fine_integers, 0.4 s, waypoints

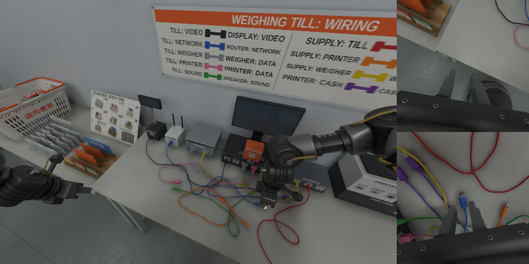R 408 -266 51, -2 -5 -100, -93 36 0, 26. L 408 424 150, 41 -7 -91, -17 -99 0, 30. Base. Head 0 42. Camera 134 0 685, 74 0 -67, 0 -100 0
40836,-26574,5085,17487,-25540,454,2557,40815,42388,15015,30248,-2609,6645,2984,0,0,0,-2,7372

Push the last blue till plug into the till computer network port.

39825,-25356,4306,15833,-24800,6549,2257,40823,42409,15004,30247,-2607,6645,2983,2,0,-2,-7,7372
